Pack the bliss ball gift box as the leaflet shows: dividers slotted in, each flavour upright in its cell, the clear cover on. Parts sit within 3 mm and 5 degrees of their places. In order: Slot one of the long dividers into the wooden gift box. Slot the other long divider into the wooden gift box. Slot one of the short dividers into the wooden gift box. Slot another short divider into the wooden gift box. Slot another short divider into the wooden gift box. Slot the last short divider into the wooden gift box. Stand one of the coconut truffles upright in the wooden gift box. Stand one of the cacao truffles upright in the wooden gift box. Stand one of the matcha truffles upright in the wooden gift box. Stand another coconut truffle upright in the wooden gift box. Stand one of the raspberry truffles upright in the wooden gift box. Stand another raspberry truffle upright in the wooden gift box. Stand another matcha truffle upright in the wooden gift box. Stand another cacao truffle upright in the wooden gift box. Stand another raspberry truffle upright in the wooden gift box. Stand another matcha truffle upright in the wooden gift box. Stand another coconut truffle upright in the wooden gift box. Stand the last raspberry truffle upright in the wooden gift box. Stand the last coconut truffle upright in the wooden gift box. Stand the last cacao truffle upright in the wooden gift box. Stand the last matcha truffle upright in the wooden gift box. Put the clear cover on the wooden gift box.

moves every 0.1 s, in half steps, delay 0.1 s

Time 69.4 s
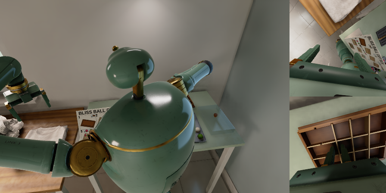C537 R559716513499600506599500514020e590616463 L377621379500600500570500572110e383578308

R430468483493500499500
R407484477493500499500
R399494474
R397498476
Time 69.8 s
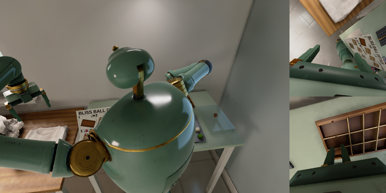C537 R545709509500600501599500514020e588616465 L377621379500600500570500572110e383578308

R397498476500502500500
R399498474
R399500474
R397500476
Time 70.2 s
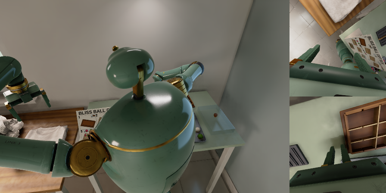C537 R522709504500600501599500513020e578622472 L377621379500600500570500572110e383578308

R397500476e432522531
R399500474500502500500
R399498474
R399498474
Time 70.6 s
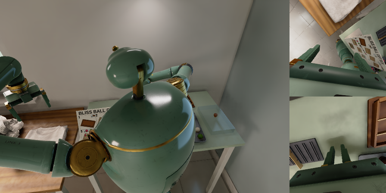C537 R499709499500600501599499512020e563627479 L377621379500600500570500572110e383578308

R397498476
R397498476
R399498474500502500500
R400500476
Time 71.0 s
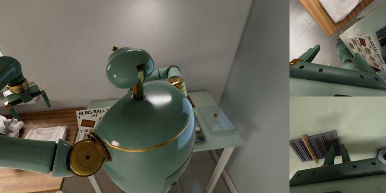C537 R477709493501600501599499512020e544632482 L377621379500600500570500572110e383578308

R402504477
R412510478
R436518483
R464520490
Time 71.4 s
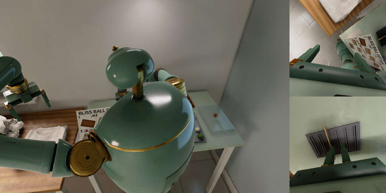C537 R455710488501600500599499511020e524636481 L377621379500600500570500572110e383578308

R487512497
hold
hold
hold
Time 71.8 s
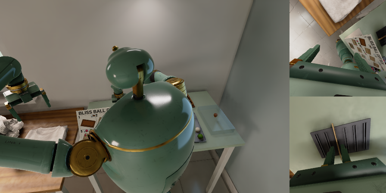C537 R450713487501600500599499511020e519638479 L377621379500600500570500572110e383578308

hold
hold
R503498500
hold
hold
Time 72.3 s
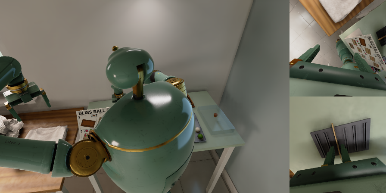C537 R450713487501600500599499511020e519638479 L377621379500600500570500572110e383578308

R500518500500502500500
R500534500
R500536497
R501526498502500501500
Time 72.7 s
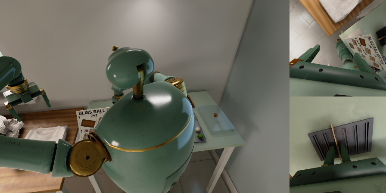C537 R450717487501600500599499510020e518640478 L377621379500600500570500572110e383578308

R503514500
hold
hold
R500498500500500500480
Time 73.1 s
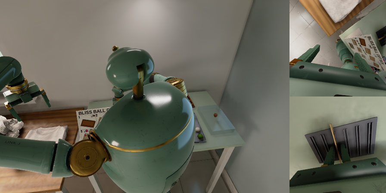C537 R451720487500600501599500510020e518642478 L377621379500600500570500572110e383578308

hold
hold
hold
hold
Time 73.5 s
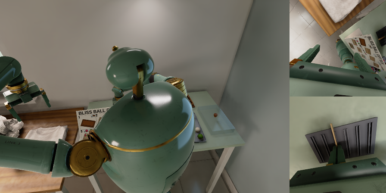C537 R450720487500600501599500510002e518642478 L377621379500600500570500572110e383578308

hold
R500482500
R503464500
R510448501
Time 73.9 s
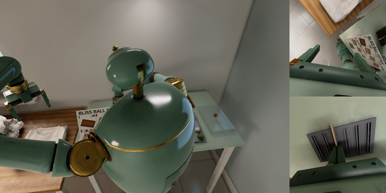C537 R450717487500600501599500510002e518641478 L377621379500600500570500572110e383578308

R523444504
R557456514498500499500
R588474522
R604490525498498499500
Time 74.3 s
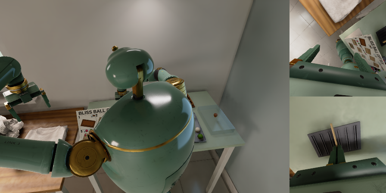C537 R459707489500600501599500510002e526635481 L377621379500600500570500572110e383578308

R607498525
R604500525
R604500525
R606500527498498499500
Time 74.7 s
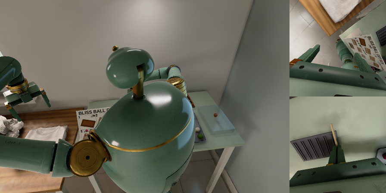C537 R482707495500600501599499511002e547631482 L377621379500600500570500572110e383578308

R606500527
R604500525
R606500524500500500500
R604498525
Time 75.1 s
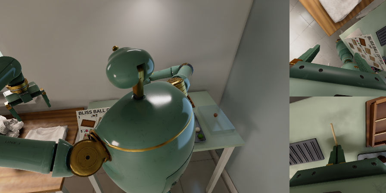C537 R506707501501600500599499512002e566626478 L377621379500600500570500572110e383578308

R606500527500498500500
R606500527
R604502525
R601506526
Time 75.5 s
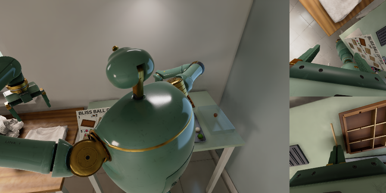C537 R529707507500600500599500513002e581620471 L377621379500600500570500572110e383578308

R597514524
R571526518501498498500
R541530511
R517520504
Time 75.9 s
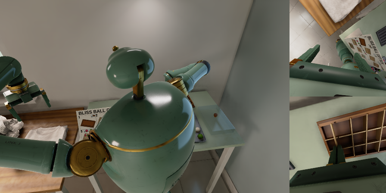C537 R547711511501600500599499514002e587617466 L377621379500600500570500572110e383578308

hold
hold
hold
hold
R500500500
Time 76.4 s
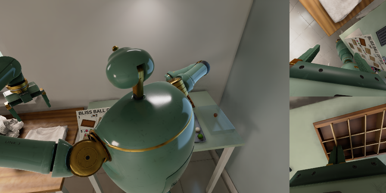C537 R548713511501600501599499514002e587617466 L377621379500600500570500572110e383578308

R498504499
R498510499499500502500
R498512499
R500510500
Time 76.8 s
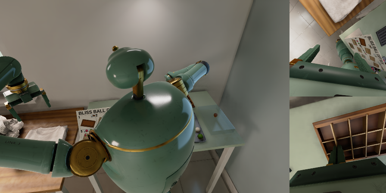C537 R548714511501600500599499514002e586618467 L377621379500600500570500572110e383578308

R501510498
R500512500
R500510500
R500510500
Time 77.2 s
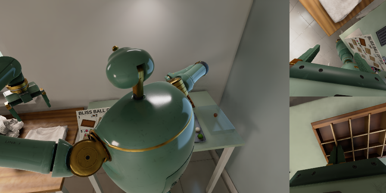C537 R548717511501600500599499514002e585619467 L377621379500600500570500572110e383578308

R500510497
R500510497
R500512500
R500512500
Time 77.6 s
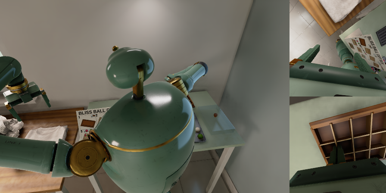C537 R548719511500600500599500514002e585620468 L377621379500600500570500572110e383578308

hold
hold
hold
R500500500
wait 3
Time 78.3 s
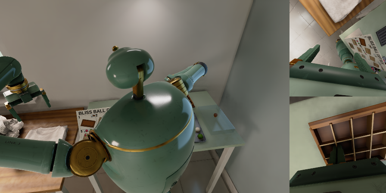C537 R548720511501600500599500514002e584620468 L377621379500600500570500572110e383578308

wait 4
R500500500500500500518
hold
hold
hold
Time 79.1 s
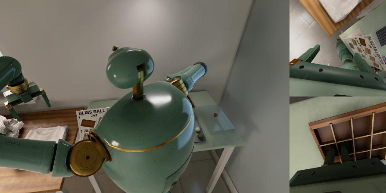C537 R548720511501600500599500514020e584620468 L377621379500600500570500572110e383578308

R501496498
R501488498
R500476500
R500464500
R500454497
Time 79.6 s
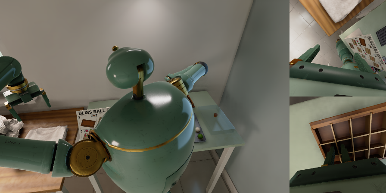C537 R548717511501600500599499514020e585619467 L377621379500600500570500572110e383578308

R500440500499500502500
R500432500
R500442497
R500458500
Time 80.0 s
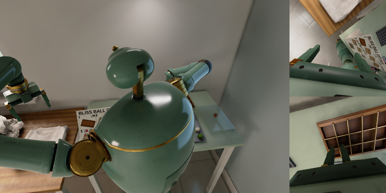C537 R548705511500600500599500514020e589614464 L377621379500600500570500572110e383578308

R500478500500500500500
hold
hold
hold
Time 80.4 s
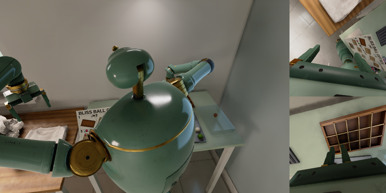C537 R547699511500600500599500514020e591613463 L377621379500600500570500572110e383578308

B499499499
B495494495
B490488490
B485483486
B480478481
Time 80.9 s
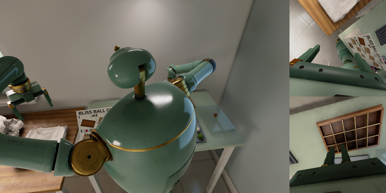C537 R553699511500600500599500513020e596613462 L380621381501600500571500571110e386578310

B476474478
B474471476
B473470474
B473470474
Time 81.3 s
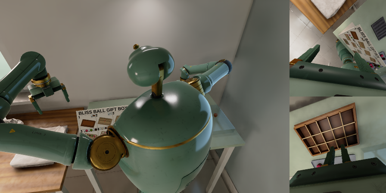C537 R578699508500600500600500506020e617613456 L397621390500600500575500566110e398578319

B474471475
B476473478
B479477481
B484481485
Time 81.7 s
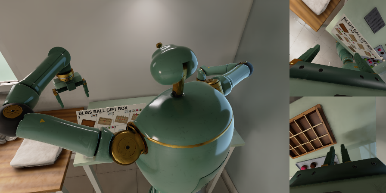C537 R607699503500600500600500499020e642613448 L418621399500600500580500560110e413578328

B489487489
B494493494
hold
hold
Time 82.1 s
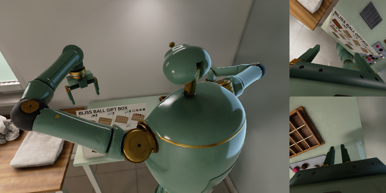C537 R620699500500600500600500495020e653613444 L428621403500600500582500557110e420578332

hold
hold
R499500497500500500522
R487502486
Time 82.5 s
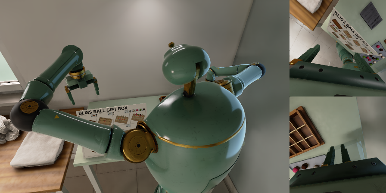C537 R620699500500600500600500495020e653613444 L427621403500600500582500557110e420578332

R474504469500502500500
R458506451501504498500
R446508440501504498500
R439510434500504500500
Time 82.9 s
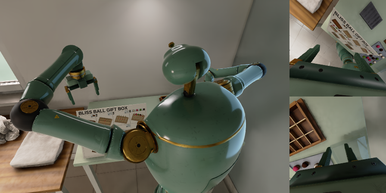C537 R614700493501600500600499494042e653612443 L427621403500600500582500557110e420578332

R438510431500504500500
R438512431498504499500
R438514431498504499500
R441520433499504502500
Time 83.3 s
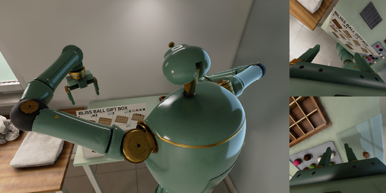C537 R600703479501600501600499491042e653613444 L427621402500600500582500557110e420578332

R446526440499504502500
R463532459
R480532478
R492518489
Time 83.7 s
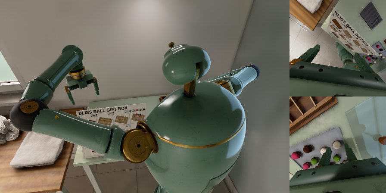C537 R589708466501600500599499488042e649618449 L427621402500600500582500557110e420578332

R499504497
hold
hold
R498520495
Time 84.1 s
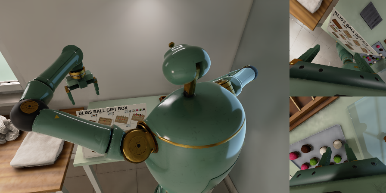C537 R588711465501600500599499488042e648619450 L427621402500600500582500557110e420578332

R497542489
R496544491
R499532497
R501518498
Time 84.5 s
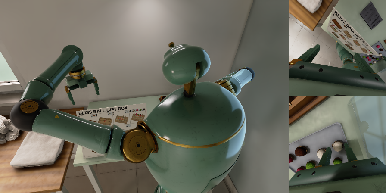C537 R587719464501600500599499488042e646623451 L427621403500600500582500557110e420578331

hold
hold
R500498500500500500486
hold
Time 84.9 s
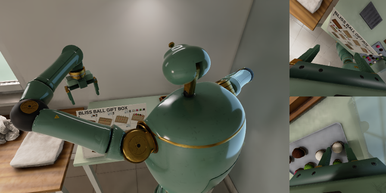C537 R588720463501600500599499488038e646624452 L427621402500600500582500557110e420578331

hold
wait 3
R498482499
R500464500
R501446498
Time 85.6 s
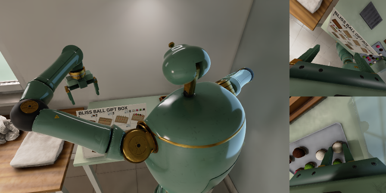C537 R587719464500600500599500488031e646623452 L427621403500600500582500557110e420578332

R501432503
R500430525500504500500
R498436552500508500500
R499458580500518500500
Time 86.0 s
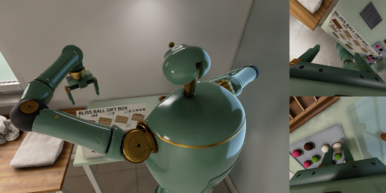C537 R588705466500600501599500487031e649617448 L427621402500600500582500557110e420578332

R497482599500526500500
R498494606500526500500
R498498606503524499500
R498498606503526499500e462520536
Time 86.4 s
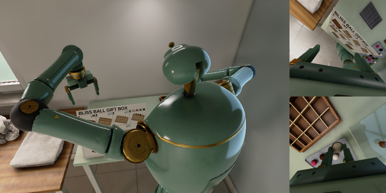C537 R587699486501600500596499471031e646620452 L427621403500600500582500557110e420578331

R498500606503526499500e451518542
R497500608503526499500
R499504605503526499500
R499512596503524499500
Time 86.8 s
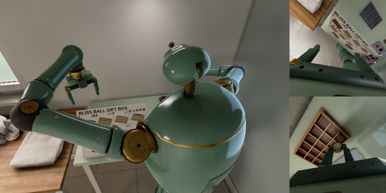C537 R587700509501600499588499453031e635624461 L427621402500600500582500557110e420578331

R500522582503520499500
R500534557503512499500
R500538532
R501526514
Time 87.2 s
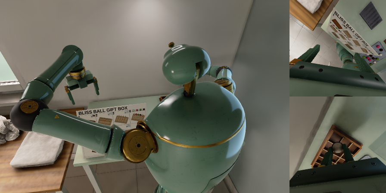C537 R586704527500600499580499440031e622630468 L427621403500600500582500557110e420578331

hold
hold
hold
R503514499
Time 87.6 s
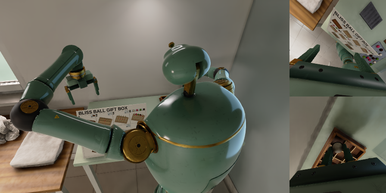C537 R586708529501600500580500440031e620631469 L427621402500600500582500557110e420578331

R504528500
R503532499
R501532498
R500524500503500499500
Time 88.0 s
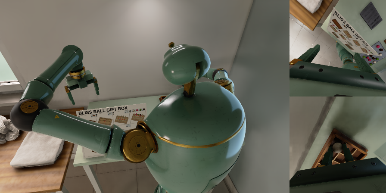C537 R587713529501600500580499440031e619634469 L427621403500600500582500557110e420578332

R500516500
R500508500
hold
hold
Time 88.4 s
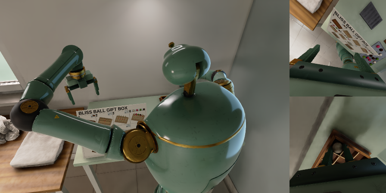C537 R587717529501600501580500440031e617636469 L427621403500600500582500557110e420578332

hold
R500498500500500500510
R500498500500500500507
hold
hold
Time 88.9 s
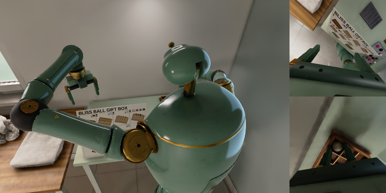C537 R587717529501600501580500440038e617636469 L427621403500600500582500557110e420578332

R501490498500500500504
R501474498
R495464488499500502500
R486460472
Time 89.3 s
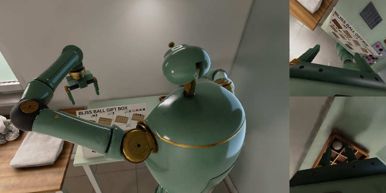C537 R587713529501600501580500440042e618634469 L427621403500600500582500557110e420578332

R472466448
R460478425
R454490410
R453498405
